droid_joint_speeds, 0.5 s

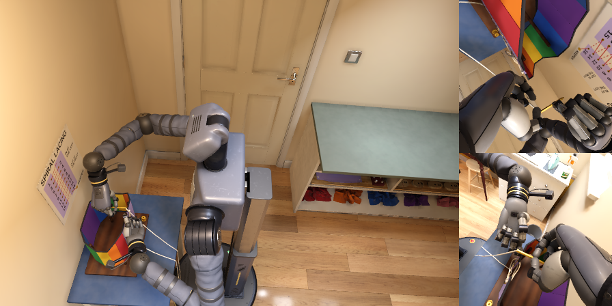R joints 67 21 -67 97 93 -81 -16, 426 25 389, -24 -12 -96, -2 99 -11, 0, tips 18 37 107, 19 51 108, 7 44 67, -10 42 59, -21 41 54. L joints -14 27 -15 126 83 -45 120, 391 34 382, 34 -82 46, -18 42 89, 6, tips 18 -32 106, 18 -62 108, 6 -44 74, -10 -40 66, -21 -39 60. Torso joints 922. Base. Camera 46 649 1600, -4 -61 -79, -100 -3 7

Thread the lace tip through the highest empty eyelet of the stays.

[0.00, 0.01, 0.00, 0.01, 0.00, 0.00, 0.00, 1.00, 0.000, 0.000, 0.000, 0.000, 0.000, 0.000, 0.000, 0.000, 0.000, 0.000, 0.000, 0.000, 0.000, 0.000, 0.000, 0.00, 0.00, -0.01, 0.01, -0.03, 0.00, 0.01, 0.94, 0.000, 0.000, 0.000, 0.000, 0.000, 0.000, 0.000, 0.000, 0.000, 0.000, 0.000, 0.000, 0.000, 0.000, 0.000, 0.000, 0.000, 0.000, 0.000]
